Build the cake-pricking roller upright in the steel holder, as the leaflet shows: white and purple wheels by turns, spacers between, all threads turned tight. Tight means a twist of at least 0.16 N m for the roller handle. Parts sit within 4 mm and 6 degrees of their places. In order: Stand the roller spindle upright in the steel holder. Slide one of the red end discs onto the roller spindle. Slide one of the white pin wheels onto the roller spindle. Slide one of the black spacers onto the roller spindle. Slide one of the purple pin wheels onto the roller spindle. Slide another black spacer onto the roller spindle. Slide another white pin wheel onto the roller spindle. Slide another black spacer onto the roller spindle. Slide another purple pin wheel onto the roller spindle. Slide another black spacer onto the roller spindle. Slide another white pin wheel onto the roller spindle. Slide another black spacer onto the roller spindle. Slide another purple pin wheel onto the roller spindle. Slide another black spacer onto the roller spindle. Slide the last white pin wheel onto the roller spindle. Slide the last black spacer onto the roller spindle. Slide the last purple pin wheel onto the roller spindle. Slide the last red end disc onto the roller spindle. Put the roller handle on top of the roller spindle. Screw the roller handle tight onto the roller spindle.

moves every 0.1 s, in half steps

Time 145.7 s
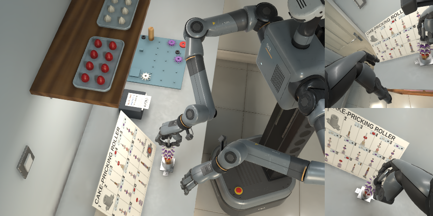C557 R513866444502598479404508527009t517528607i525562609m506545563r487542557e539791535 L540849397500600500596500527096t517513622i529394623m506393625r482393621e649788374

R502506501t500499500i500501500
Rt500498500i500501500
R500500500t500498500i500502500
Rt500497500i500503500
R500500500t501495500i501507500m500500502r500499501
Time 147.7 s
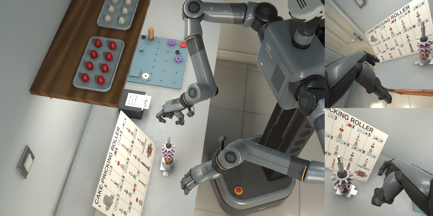C557 R515864472501598480406508532025t517518608i526574609m506544575r487540566e538786558 L540849397500600500596500527096t517513622i529394623m506393625r482393621e649788374

R486522609506514499500e512494584
R486520609506514499500e519496579
R486520609504514498500e524494575
R486520609504514498500e528492576
R486520609506514499500e532494571
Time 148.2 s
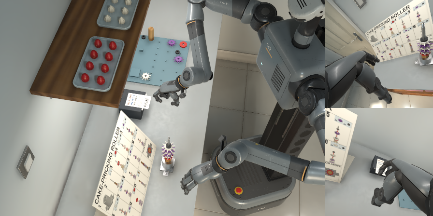C557 R511869502500599484411507545025t517518608i526574609m506544575r487540566e543784580 L540849397500600500596500527096t517513622i529394623m506393625r482393621e649788374

R486522612506514499500e537496570
R489520609504514498500e540488567
R490520610504514498500
R493520610504512501500
R497522610506512499500
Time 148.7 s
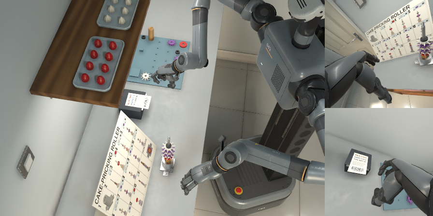C557 R509875533499599488417506556025t517518608i526574609m506544575r487540566e555782598 L540849397500600500596500527096t517513622i529394623m506393625r482393621e649788374

R500520610506514499500
R503520610504514498500e551484545
R507520610503514500500e553482542
R510518610504514501500e552486537
R516518609506512499500e555486536
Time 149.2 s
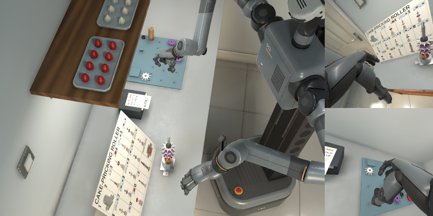C557 R511880563499600492425504566025t517518608i526574609m506544575r487540566e569778611 L540849397500600500596500527096t517513622i529394623m506393625r482393621e649788374

R517518610504512498500e554486531
R520518607503512500500e552484527
R521520608504514501500
R520520610506514499500
R520518610504512498500
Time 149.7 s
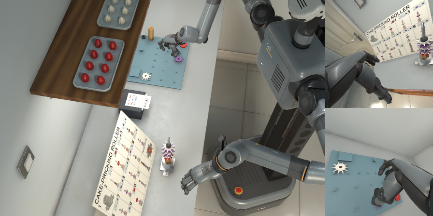C557 R516886593499600496433503575025t517518608i526574609m506544575r487540566e583775618 L540849397500600500596500527096t517513622i529394623m506393625r482393621e649788374

R520518607503512500500
R520518607503512500500
R520518607504514498500
R520520607504514498500
R519530594504510501500
